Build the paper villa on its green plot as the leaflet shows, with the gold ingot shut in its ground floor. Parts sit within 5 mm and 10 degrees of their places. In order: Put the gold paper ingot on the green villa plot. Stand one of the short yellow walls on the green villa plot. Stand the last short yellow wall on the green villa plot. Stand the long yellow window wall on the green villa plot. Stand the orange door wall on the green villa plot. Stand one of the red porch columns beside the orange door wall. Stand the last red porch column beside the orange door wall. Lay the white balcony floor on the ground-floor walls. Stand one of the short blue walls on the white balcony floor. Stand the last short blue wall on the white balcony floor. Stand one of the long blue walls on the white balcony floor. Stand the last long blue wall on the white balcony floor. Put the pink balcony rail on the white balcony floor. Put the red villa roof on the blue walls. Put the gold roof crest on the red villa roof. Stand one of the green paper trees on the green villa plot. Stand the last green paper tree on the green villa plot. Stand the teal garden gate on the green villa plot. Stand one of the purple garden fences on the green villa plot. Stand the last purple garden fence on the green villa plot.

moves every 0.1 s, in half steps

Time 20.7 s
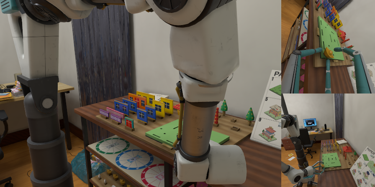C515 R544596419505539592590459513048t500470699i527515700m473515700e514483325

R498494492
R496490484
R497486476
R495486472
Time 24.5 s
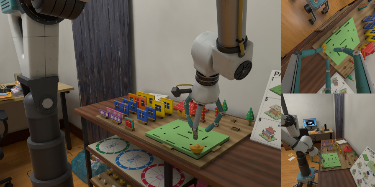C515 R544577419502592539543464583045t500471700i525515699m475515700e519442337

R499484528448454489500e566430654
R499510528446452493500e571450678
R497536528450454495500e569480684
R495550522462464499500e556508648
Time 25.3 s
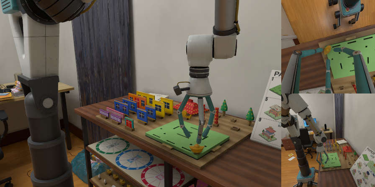C515 R544585422500600500507500600046t500471700i525515699m475515700e535433381

R498504500
hold
hold
hold
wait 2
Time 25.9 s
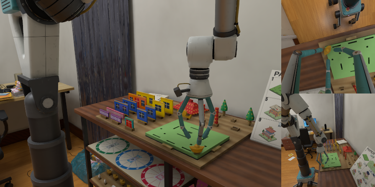C515 R544586422500600500507500600046t500471700i525515699m475515700e536434381

hold
R496498500
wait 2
R496516500
R496534500500498500500
R496546500
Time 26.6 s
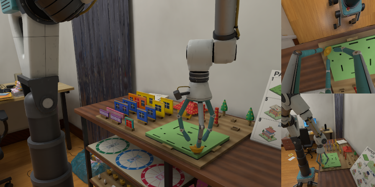C515 R544589421500600500506500600046t500471700i525515699m475515700e537435383

R498544500
R496530500
hold
hold
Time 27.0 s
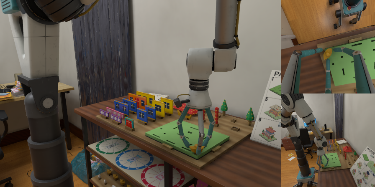C515 R544594421500600500506500600046t500471700i525515699m475515700e539439387

Rt500503500i498499500m502498500
Rt500505500i496497500m504497500
Rt500505500
Rt500505500i496498500m504498500
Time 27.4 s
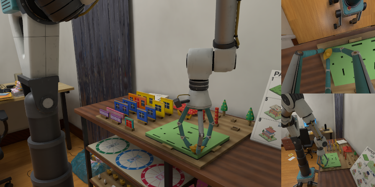C515 R544595421500600500506500600036t500476700i521512699m478512699e539439387

Rt500505500i496498500m504498500
Rt500505500i496498500m504498500
Rt500505500i496498500m504498500
Rt500501500i499500500m501500500
Rt500505498i494496498m506496498
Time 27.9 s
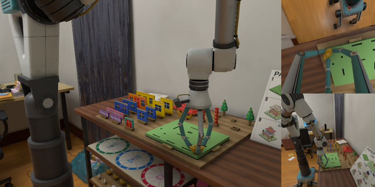C515 R544594421500600500506500600029t500480700i518511700m481511700e539439387

Rt500506497i493495497m507495497
Rt500507498i492495497m508495497
Ri493495498m507495498
Rt500506499
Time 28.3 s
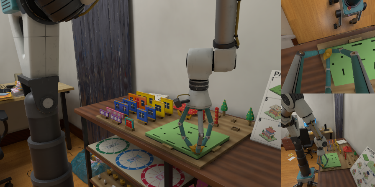C515 R544594421500600500506500600027t500481699i517511699m483510699e539439387

hold
hold
R498482502
R498466502
R498440502
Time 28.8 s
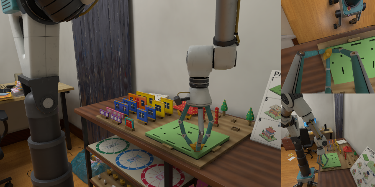C515 R544592422500600500506500600027t500481699i517511699m483510699e538438386

R496424500
R496412500
R496408500
R496406502e460458435
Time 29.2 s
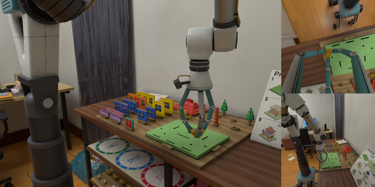C515 R544578422500600500506500600027t500481699i517511699m483510699e533429378

R496410500e460462437
R496424500e467472447
R498440500e475480461
R498464502e487492476
